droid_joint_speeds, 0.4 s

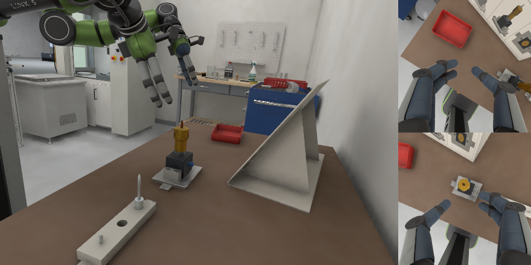R joints -23 5 100 44 -83 85, 515 52 208, 36 22 -91, 39 -92 -7, 52, tips 0 -35 145, 12 34 146, -12 34 147. L joints 30 -7 116 45 -86 85, 488 350 218, 40 13 -91, 45 -89 7, 25, tips 0 22 145, 12 -21 146, -12 -21 146. Torso joints 829. Base. Camera 747 -446 296, -26 92 -30, 95 29 8

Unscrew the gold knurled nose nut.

[-0.05, 0.36, -0.47, -0.11, -0.20, 0.23, 0.59, 0.000, 0.000, 0.000, 0.000, 0.000, 0.000, 0.000, 0.000, 0.000, 0.00, 0.00, -0.01, 0.00, 0.00, 0.00, 0.79, 0.000, 0.000, 0.000, 0.000, 0.000, 0.000, 0.000, 0.000, 0.000, 0.000, 0.000, 0.000, 0.000]
